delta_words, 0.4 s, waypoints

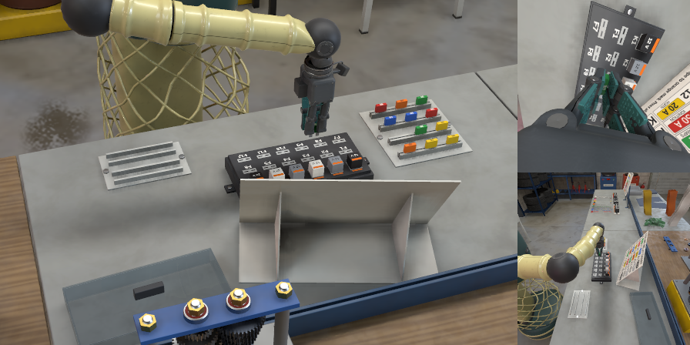R 156 1205 1547, 1 100 0, 31 0 -95, 8. Base. Camera 1336, 2 66 75, 100 -2 0

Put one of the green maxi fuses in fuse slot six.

R left 124 down 14 near 53 tipaway 0 close 7 B500500500
